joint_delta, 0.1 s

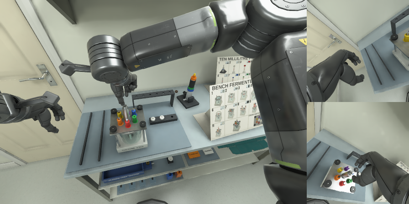R joints 125 12 -106 105 -97 81 -77, 447 17 1104, 1 0 -100, 98 -18 1, 33, tips 15 23 125, 24 71 126, 7 71 125, -10 40 66, -21 39 59. L joints 132 64 -122 131 70 -70 74, 415 254 1055, 0 0 -100, -100 -8 0, 40, tips 15 -19 124, 24 -74 126, 6 -74 125, -10 -40 66, -21 -39 59. Torso joints 307. Base. Head -13 41. Camera 89 -16 1404, 71 -16 -68, -22 -98 1

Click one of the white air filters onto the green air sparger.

R508501509492512507487501t500500500i500499500m500500500r500500499l500499499 L500500500500500500500499t500500500i500500500m500500500r500500500l500500500 B500500500 E501500
